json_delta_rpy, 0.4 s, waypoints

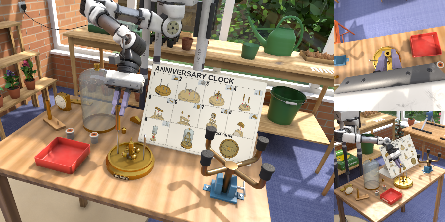R 838 0 190, 65 4 -76, 8 -100 1, 13. Base. Camera 1423 264 567, -85 -17 -50, -24 97 9

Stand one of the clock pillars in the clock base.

{"arm": {"position": {"x": -1.7, "y": -1.8, "z": -53.5}, "rotation": {"roll": -0.1, "pitch": 0.0, "yaw": -0.1}, "grip": 0.00}, "base": {"forward": -0.1, "left": 0.0, "turn_left": 0.0}}
